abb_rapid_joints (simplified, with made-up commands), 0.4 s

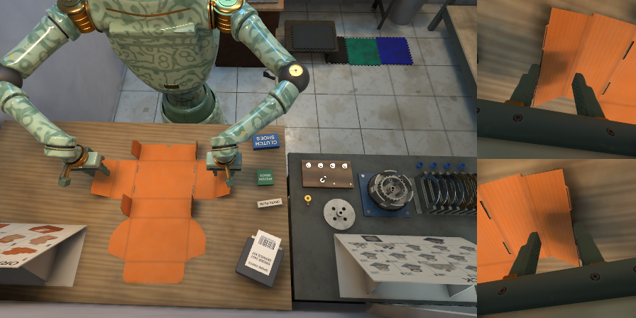R joints 92 43 -92 94 114 -94 79, 530 -216 57, 0 7 -100, 1 -100 -7, 46. L joints 92 44 -93 95 114 -94 79, 527 223 58, 0 -7 -100, 1 -100 7, 46. Torso joints 269. Base. Camera 893 291 984, -41 -2 -91, -1 100 -1
T_ROB_R: MoveAbsJ [91.6,43.3,-92.4,94.0,113.7,-94.1,78.8], v10, fine, tool0;
T_ROB_R: g_MoveTo 45.7;
T_ROB_L: MoveAbsJ [92.2,44.4,-93.2,94.6,114.3,-94.3,79.3], v10, fine, tool0;
T_ROB_L: g_MoveTo 45.7;
Set_torso [269.3];
Set_base [0.0,0.0,0.0];

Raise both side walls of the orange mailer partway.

T_ROB_R: MoveAbsJ [86.7,47.9,-88.9,92.1,113.8,-88.4,68.8], v80, fine, tool0;
T_ROB_R: g_MoveTo 44.7;
T_ROB_L: MoveAbsJ [87.1,49.4,-89.6,93.1,113.8,-87.9,69.1], v80, fine, tool0;
T_ROB_L: g_MoveTo 44.7;
Set_base [-0.1,-0.1,0.0];
